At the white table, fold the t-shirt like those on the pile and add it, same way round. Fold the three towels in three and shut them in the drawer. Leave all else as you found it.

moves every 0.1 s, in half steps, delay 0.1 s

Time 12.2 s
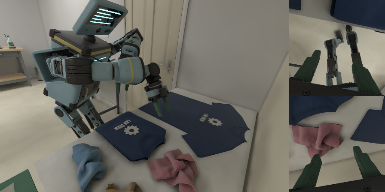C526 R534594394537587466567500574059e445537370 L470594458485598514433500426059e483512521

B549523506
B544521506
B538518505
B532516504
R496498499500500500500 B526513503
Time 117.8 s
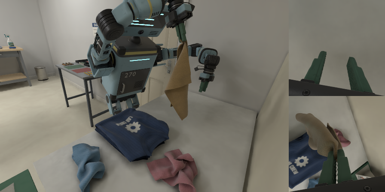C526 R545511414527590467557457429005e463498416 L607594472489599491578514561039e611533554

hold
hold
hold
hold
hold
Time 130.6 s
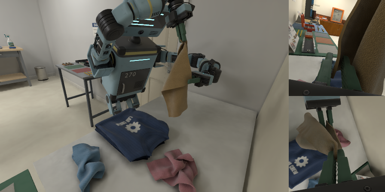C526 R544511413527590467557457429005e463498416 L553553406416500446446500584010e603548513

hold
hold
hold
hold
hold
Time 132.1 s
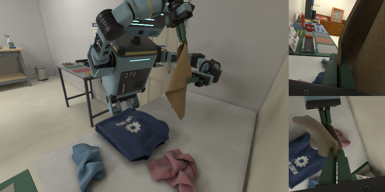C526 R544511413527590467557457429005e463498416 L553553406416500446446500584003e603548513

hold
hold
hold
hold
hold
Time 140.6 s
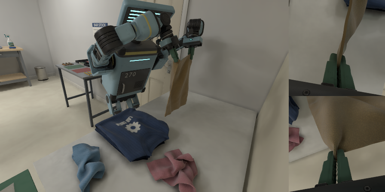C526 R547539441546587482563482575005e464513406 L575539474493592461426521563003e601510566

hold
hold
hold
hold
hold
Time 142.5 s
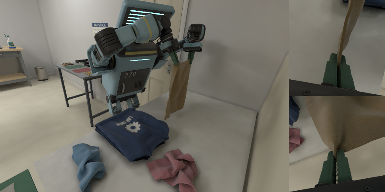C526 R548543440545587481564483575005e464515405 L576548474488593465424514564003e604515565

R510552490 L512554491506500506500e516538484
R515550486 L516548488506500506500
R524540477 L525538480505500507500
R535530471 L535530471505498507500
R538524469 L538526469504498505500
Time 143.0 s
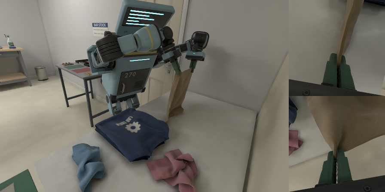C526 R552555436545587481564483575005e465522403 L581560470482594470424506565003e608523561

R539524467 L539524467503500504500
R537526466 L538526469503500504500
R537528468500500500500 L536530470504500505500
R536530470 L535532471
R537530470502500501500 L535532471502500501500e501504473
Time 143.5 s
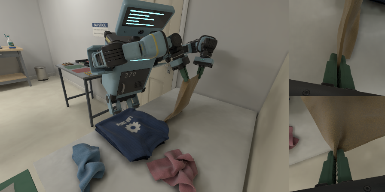C526 R563562427545587482564483575005e469527404 L591567461478594473424500564003e609526553

R536532470 L535532471
R534534469 L535532471
R532536472500498500500 L533534475
R529530477 L529530477
R522524481502500501500 L521524482
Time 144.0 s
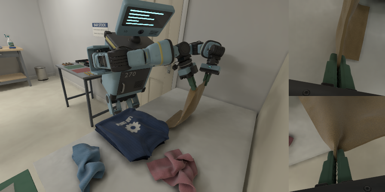C526 R572571419544588483563483575005e474533405 L600576454478594474424500565003e610529546

R517518487 L515518486
R508510493 L508510493
hold
hold
hold
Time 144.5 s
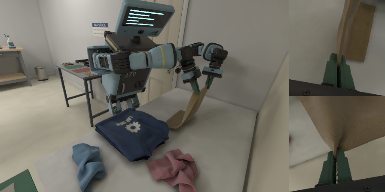C526 R575575417544588483564482575005e477536406 L603580451478594474424500564003e610531543

L500500500
hold
hold
hold
hold
R492500507 L492500507
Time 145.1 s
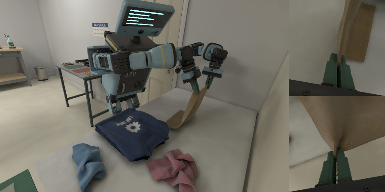C526 R575575417544588483564482575005e477536406 L603580451478594474424500564003e610531543

R482500515498500499500 L483500513
R473502524 L476502523
R469504531498500499500 L468504528
R465510533497500498500 L466508531
R462512536 L463512532e501500531
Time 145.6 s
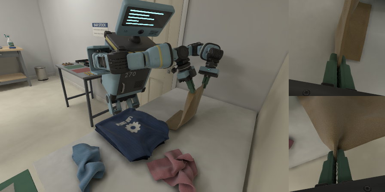C526 R570575421545588482564483575005e473535404 L598580456478594474424500564003e610531547

R460518535 L463518534e501502531
R461522533500500500500 L463520532e501506526
R464532530 L465530529e502512522
R469534526 L469534526e502510522
R473540524e491512492 L473540524
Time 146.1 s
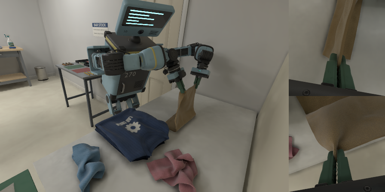C526 R559581431546587481564483575005e468537401 L588586464478594474424500564003e611533555

R474544522 L475542520
R475546520 L474546522
R475546520 L474544522
R473544524 L474544522
R472542525 L474540522
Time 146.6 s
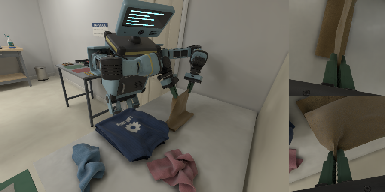C526 R552592437546587481564483575005e466542399 L581597470478594474424500564003e611537559

R469538526 L469538526501500503500
R466534527 L465534529e498506508
R464532528 L465532529503500504500
R466534527 L468530528504500505500
R480536516 L478534519508500507500
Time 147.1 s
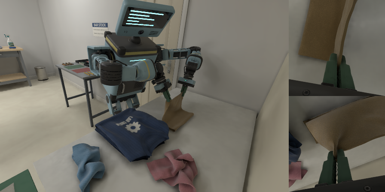C526 R543602444546587481564483575005e465547398 L573607477477594474423499564003e611540562

R497534505 L492534507508500509500
R517526486501500503500 L512528491508500511500
R533518470503498504500 L529520477508500511500
R540516465504498505500 L535516471510500510500
R539520467504498505500 L533518470510500510500
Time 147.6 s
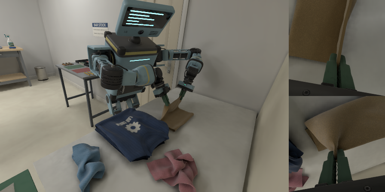C526 R544610443544588482564483575005e466551399 L573615477469593481424488564003e612543559

R535528471504498505500 L530526476509500512500
R531536474504498505500 L525534480509500512500
R526542478506498506500 L521540482509500512500
R523544479505498507500 L520540484510500510500
R523544479505498507500 L520540486510500510500e498518460
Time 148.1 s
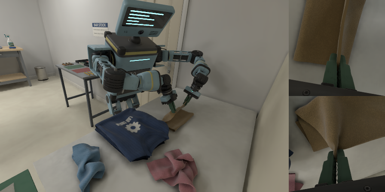C526 R553619436540591487564483575005e468556400 L580623471459591490426474562003e612548549

R523544479507498508500 L520538484511500513500
R524542477507498508500 L522534481511500513500
R527540476508498509500 L525530480511500513500
R529534477508498509500 L525524480509500512500
R526530478507498508500 L525520480510498510500
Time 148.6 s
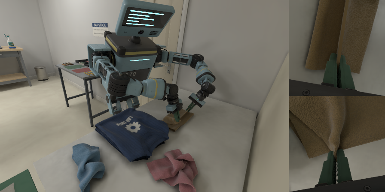C526 R560630429532595494564483575005e473562404 L586632466448586499431459559003e611554537

R520524481506498506500 L521514482508498509500
R515518486504498505500 L514510487505500507500
L507506495
R504502497 L503502499502500501500
R500500500500500500500
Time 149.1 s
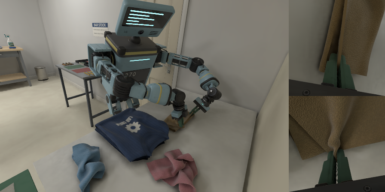C526 R565636425527596499564483575005e478565408 L591636462442581504434450556003e608560529

R500500500
hold
R500500500500500500540 L502500501500500500527
R500500500500500500540
R500500500500500500540
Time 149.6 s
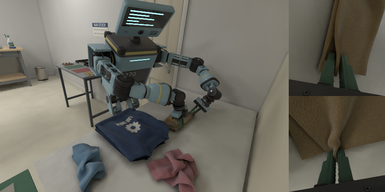C526 R565636425527596499564483575014e478565408 L591636462442581504434450556017e608560528

R500500500500500500539
hold
hold
R501498498 L503504499501500498503
R501484498 L514492496
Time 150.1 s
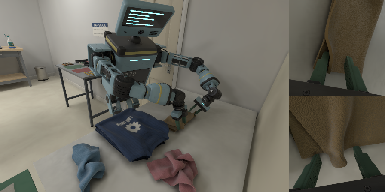C526 R565636425527596499564483575060e477565408 L591635462441581504434450556029e608559529

R502464497 L525478493500500500505
R498442495 L531458494
R489430491499502502500 L531446499499500497505
R471424486501508503500 L521446507495502493500
R453426482503516506497 L510456515493506487504
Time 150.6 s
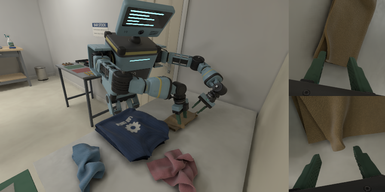C526 R564623424526596499565483574060e476559405 L598626461443582504433451556040e609556529

R437432481503524511500e458450472 L508466518491508483500e509460537
R428440480503528511500e456452473 L510472519488510480503
R421450481505532512500 L509474521487510479500
R416458482507534513500 L508478523487510479503
R411462482505532512500 L509476521488510480500
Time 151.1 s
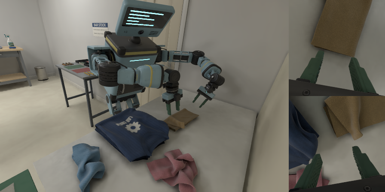C526 R545606418517598496582487555057e464547398 L600617467458591498431470566050e611547539

R410470481503532511497 L507476520491508483503
R409476483506532510500 L504474521493506484500
R407478486506532510497 L502474522492506486500
R406480488504532509500 L500476521492506489500
R405482490503530506500 L497476521494506490504
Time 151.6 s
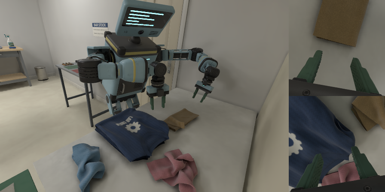C526 R521598414508600496596494528053e445542392 L601610472472596493432486572053e612542551

R405486490503530506500e416486494 L495476520494506490500
R404488492505530507500 L495478520494504490500
R404490492505530507497 L494480519496504491500
R404492494504528505500 L492482518497504494500
R411494496503526504500 L492484518497502494500
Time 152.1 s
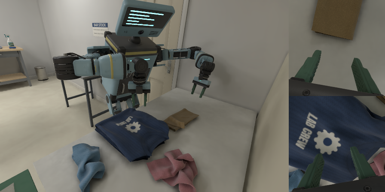C526 R495594412502600498600498501050e422540391 L600604478481598489435496576057e611540560

R419496498503524504500 L492486518497502496503
R434498499503520504500 L494490515499502497500
R451500498503514504500 L495494509
R473500499502508501500 L498496503
L499498502500500500500
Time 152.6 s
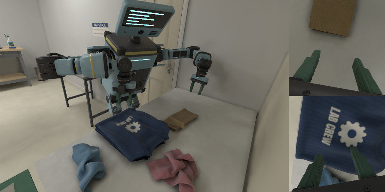C526 R477594411500600500598500482050e402542395 L598601482484598487436500577060e611539565

L500500500
hold
B500500499
B500501490
B500503475
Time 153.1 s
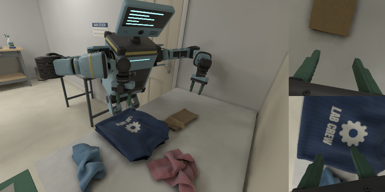C526 R476594411500600500598500482050e401542395 L598601481484598487436500577060e611539565

B500505458
B500506444
B499507437
B499507436
B500507441
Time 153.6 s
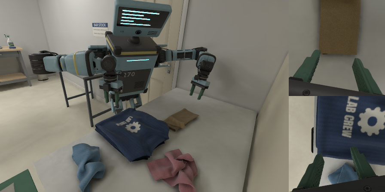C526 R458594414500600500593500464050e383542410 L591601460482598491452500587060e618539543

R500500500 B500506451
B500504466
B500501484
hold
hold
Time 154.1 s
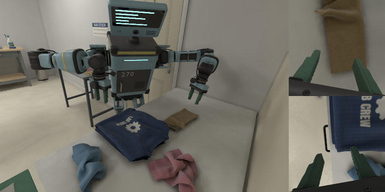C526 R445594418500600500588500452050e368542427 L583601446481598493464499593060e621539522

hold
hold
hold
hold
R495500495500510500500
R490500488500522500500
